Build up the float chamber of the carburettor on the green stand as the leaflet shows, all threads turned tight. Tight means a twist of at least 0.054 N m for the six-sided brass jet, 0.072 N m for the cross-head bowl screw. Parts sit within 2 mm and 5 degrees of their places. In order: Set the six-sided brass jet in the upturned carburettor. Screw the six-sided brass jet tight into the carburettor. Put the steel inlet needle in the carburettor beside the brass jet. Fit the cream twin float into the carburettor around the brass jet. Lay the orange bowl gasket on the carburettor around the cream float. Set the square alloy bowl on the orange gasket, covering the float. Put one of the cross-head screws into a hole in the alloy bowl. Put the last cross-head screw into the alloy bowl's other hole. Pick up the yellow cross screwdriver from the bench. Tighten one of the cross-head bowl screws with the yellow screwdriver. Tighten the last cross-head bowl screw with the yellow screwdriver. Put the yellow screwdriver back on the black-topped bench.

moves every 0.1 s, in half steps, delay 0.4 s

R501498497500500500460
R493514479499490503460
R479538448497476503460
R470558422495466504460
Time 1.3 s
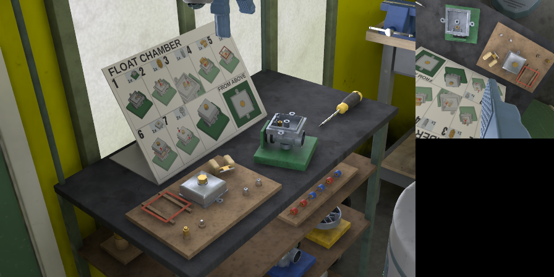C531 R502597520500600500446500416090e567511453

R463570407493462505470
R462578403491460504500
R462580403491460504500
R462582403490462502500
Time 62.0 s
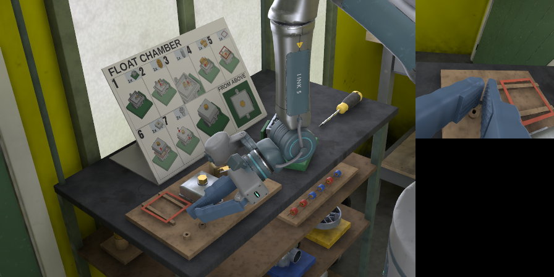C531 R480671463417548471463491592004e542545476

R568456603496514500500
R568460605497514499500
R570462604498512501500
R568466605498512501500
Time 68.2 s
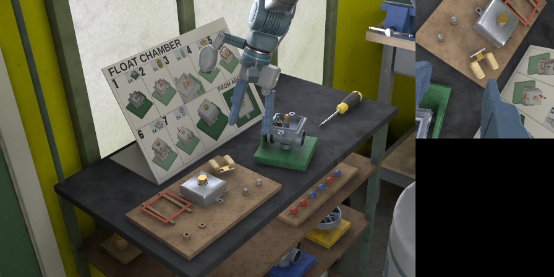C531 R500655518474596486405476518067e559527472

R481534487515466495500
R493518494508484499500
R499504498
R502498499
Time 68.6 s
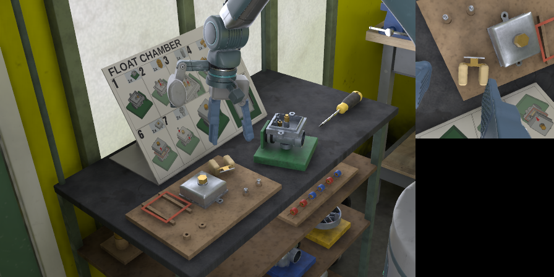C531 R491662513490599492405488471067e547533469

hold
hold
hold
hold
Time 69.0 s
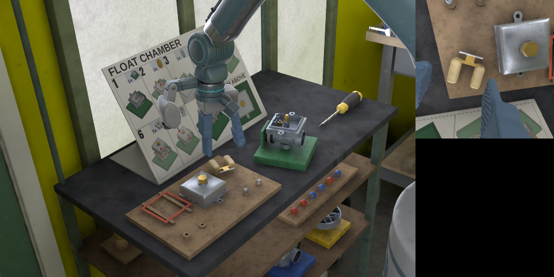C531 R490666512492600496409491460067e545535468

hold
R504498498
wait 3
R497516497
R495534498
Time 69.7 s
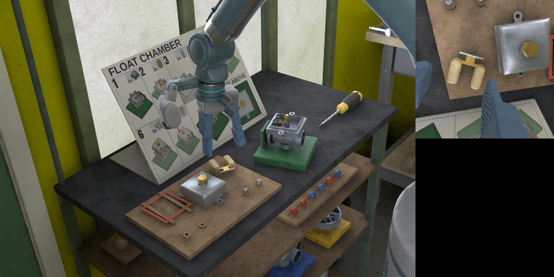C531 R490666512492600496409491460067e545535469

R495538498
R497528499
R501520497
R504512498
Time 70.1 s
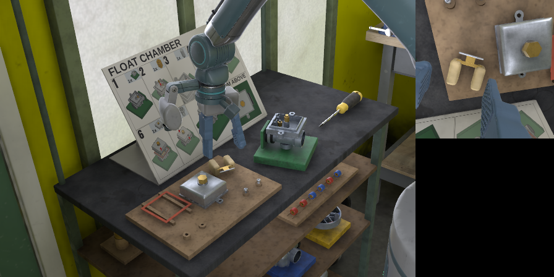C531 R489670512492600496409491460067e543537470

R504508498
R504504500
hold
hold
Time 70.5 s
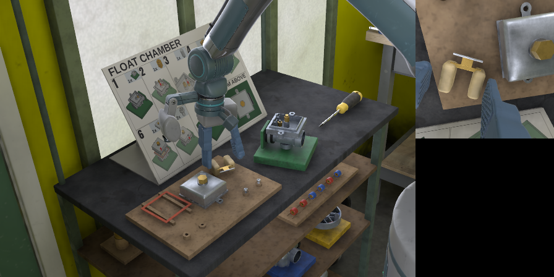C531 R489675512492600496409491460067e542540471

R501498497502500499486
hold
hold
hold
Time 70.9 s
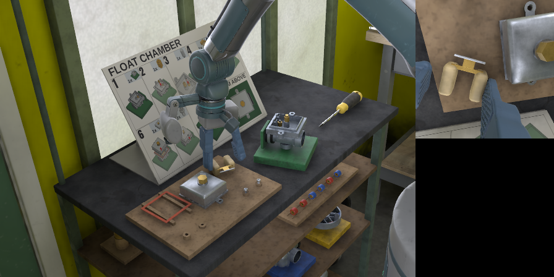C531 R489676513492600496409491460067e542541472

R501496497
R501492497
R501486497501500502497
R502478499
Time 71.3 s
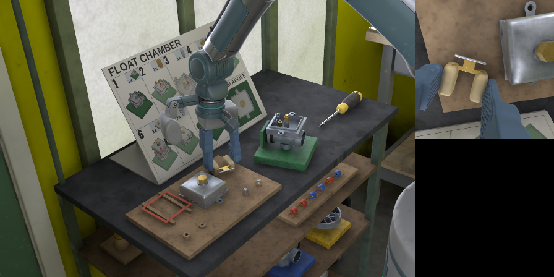C531 R489676513493600497409492460054e541541471

R502472499
R502478499
hold
hold
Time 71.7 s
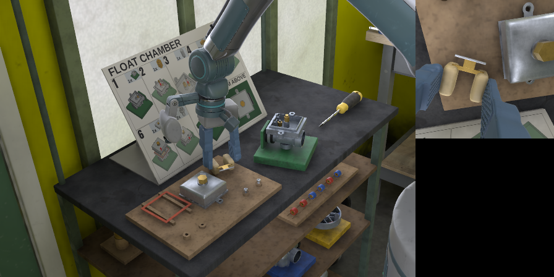C531 R489673513492600497409491460054e542539471

hold
R512472503499514498500
R526448510499534498500
R541434519499556498500
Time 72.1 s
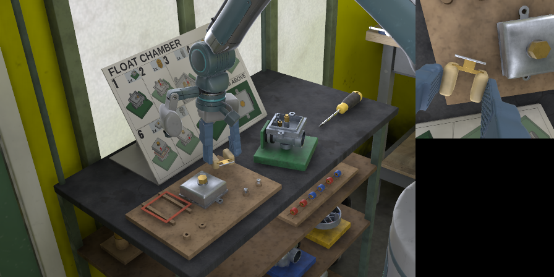C531 R489671513492600497409491460054e543538470

R554436524499572498500
R562442532499578498500
R565450533498580496500
R565456533498580496500
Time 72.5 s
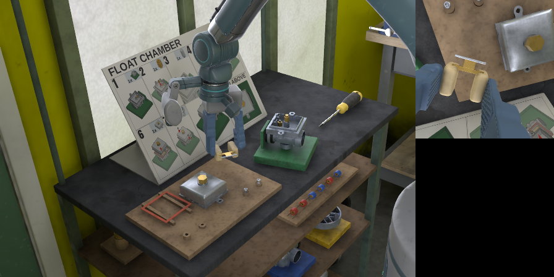C531 R494663515492600498402492483054e548532468

R567460532501580497500
R567466532502580499500
R566472530502580499500
R567478532502580499500
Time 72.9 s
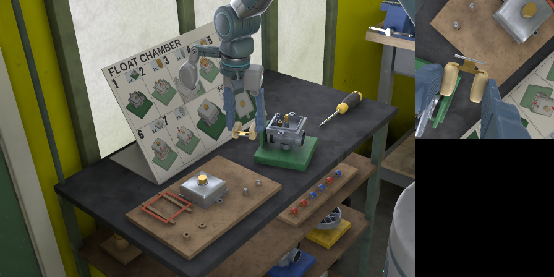C531 R508652522493600501409494540054e558524467

R566484530502580499500
R564490531502580499500
R561496530503580501500
R560504528503580501500
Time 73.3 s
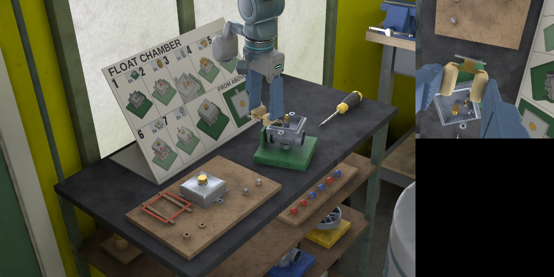C531 R522646530495600505447493585054e566520467

R556512523503578501500
R540522517503564501500
R526528510503544501500
R512518503503522501500
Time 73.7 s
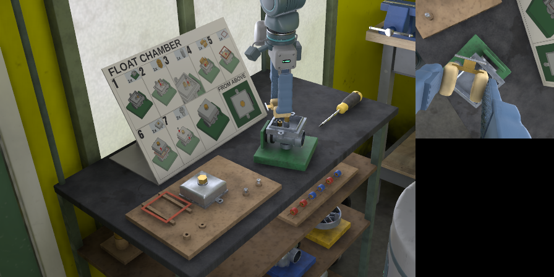C531 R535646537498600508504492600054e572519469

hold
R501496497
R501496497500500500500
hold
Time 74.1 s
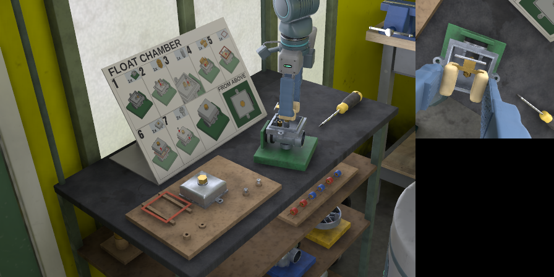C531 R541651540499600509538492592054e573521473

R501498497
R499504498
R499508498498500501500
R499512498
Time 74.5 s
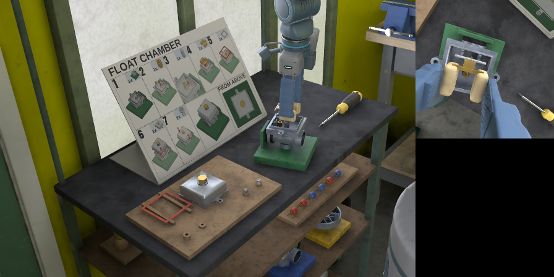C531 R541651540499600510538491592054e573520473

R501516497
R500516496
R500514496
R501514497
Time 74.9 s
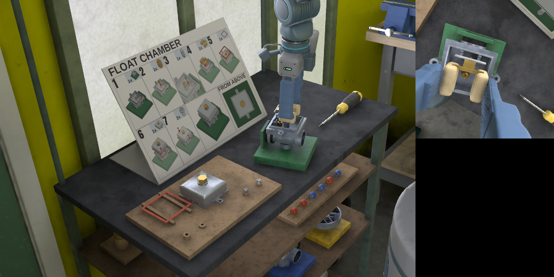C531 R541653540499600509538492592054e573522474

R501512497
R501510497
R501506497
hold
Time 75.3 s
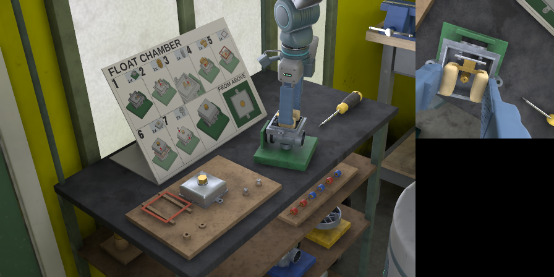C531 R541657540499600509538492592054e572523476

hold
hold
R500500496501500502510
hold
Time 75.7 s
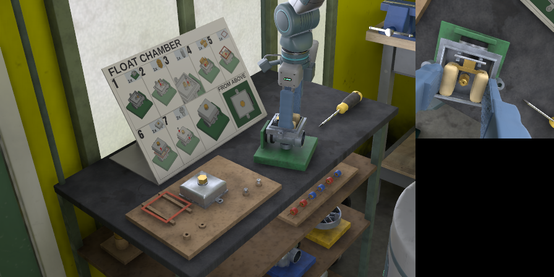C531 R541659540499600509538492592054e571524477

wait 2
R501498497
R501496497
R502492499
R502484499
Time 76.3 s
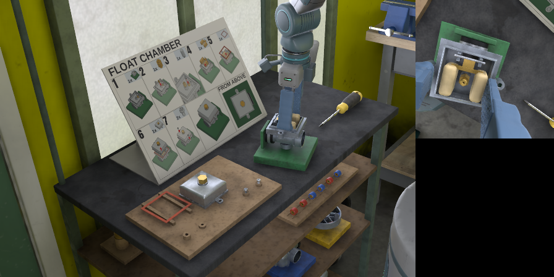C531 R541659540499600509538492592064e572524477

R502476499
R502470499
R502470499
R500478500
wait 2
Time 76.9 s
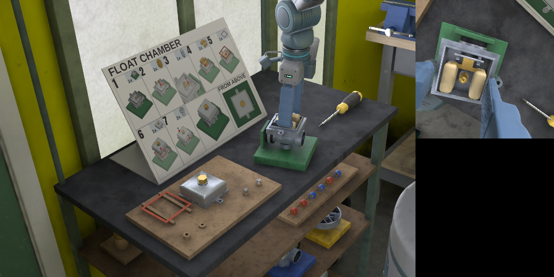C531 R541656540498600509538492592064e573522475

hold
hold
hold
R477486482500490500526
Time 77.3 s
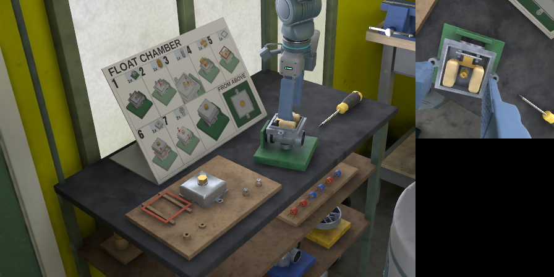C531 R541652540498600509538492592064e573521474

R449478464500478500500
R421482445502464499500
R405494435504458498500
R395506431504456498500
R394512429502456499500
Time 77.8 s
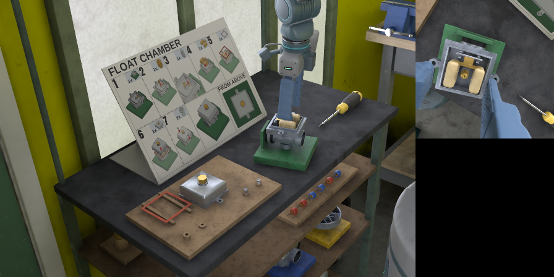C531 R538651538498600509534493594072e571520471

R394516429500456500500
R394516429500458500500
R394520429503458501500
R396524428503458501500
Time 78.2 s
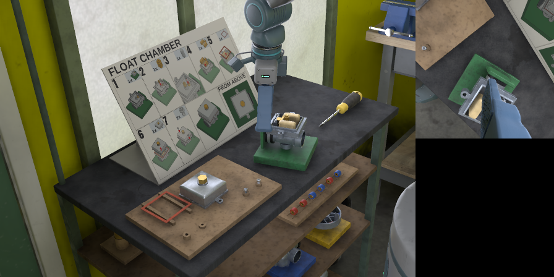C531 R517651525497599510504490599090e561521465

R396526428503456501500
R395528431501456502500
R396532432501456502500
R401536434503458501500
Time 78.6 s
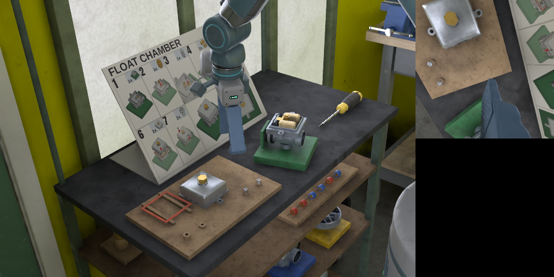C531 R495655510495599510472489595090e548525459

R412536440503460501500
R428536451501464502500
R451536467501474502500
R470532482501482502500
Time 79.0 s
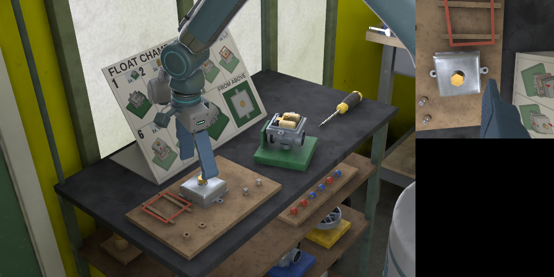C531 R470663494492599510440487579090e535533453

R488518492
hold
hold
R503496501
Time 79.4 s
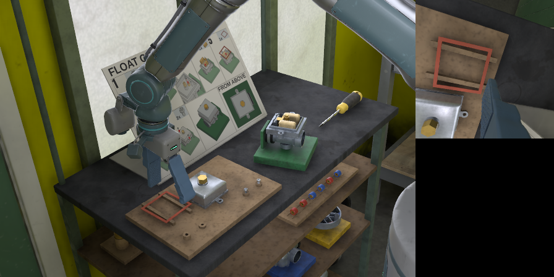C531 R458670486491599509426487566090e527541450

hold
hold
hold
R501496502
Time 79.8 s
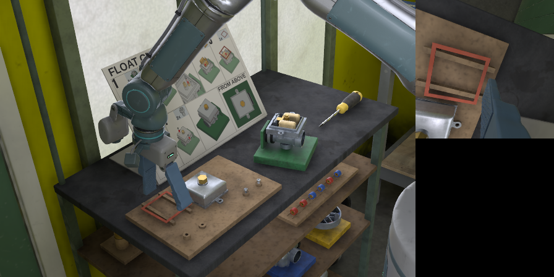C531 R457672486490599509425486564090e527542450

hold
R503498501
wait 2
R502508499
R500518500500498500500
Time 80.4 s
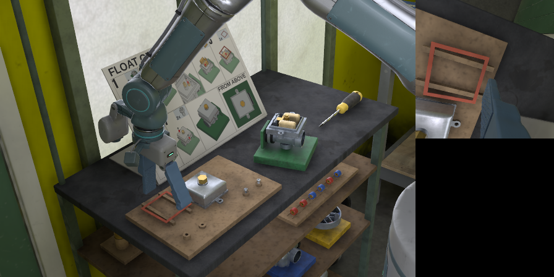C531 R457672486490599509425486564090e527542451

R501526502
R501524502
R503518501
R502514499
